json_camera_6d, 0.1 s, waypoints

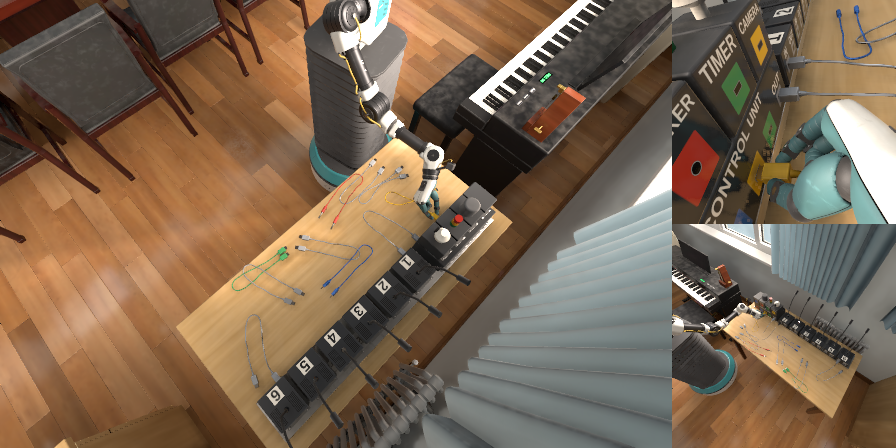R 378 -37 1237, 48 79 38, -80 57 -18, 3, tips 14 35 124, 15 62 126, 7 45 63, -11 43 56, -22 42 51. Base. Camera 1199, 0 -35 -94
{"arm": {"position": [0.378, -0.037, 1.237], "rotation": [0.363, 0.222, -0.905, -0.800, 0.573, -0.180], "gripper": 0.003, "thumb": [0.014, 0.035, 0.124], "index": [0.015, 0.062, 0.126], "middle": [0.007, 0.045, 0.063], "ring": [-0.011, 0.043, 0.056], "little": [-0.022, 0.042, 0.051]}, "base": [0.000, 0.000, 0.000]}

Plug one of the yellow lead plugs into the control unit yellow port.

{"arm": {"position": [0.383, -0.034, 1.235], "rotation": [0.349, 0.223, -0.910, -0.804, 0.570, -0.169], "gripper": 0.000, "thumb": [0.018, 0.053, 0.117], "index": [0.018, 0.042, 0.118], "middle": [0.007, 0.045, 0.063], "ring": [-0.011, 0.044, 0.055], "little": [-0.022, 0.041, 0.051]}, "base": [0.000, 0.001, 0.000]}
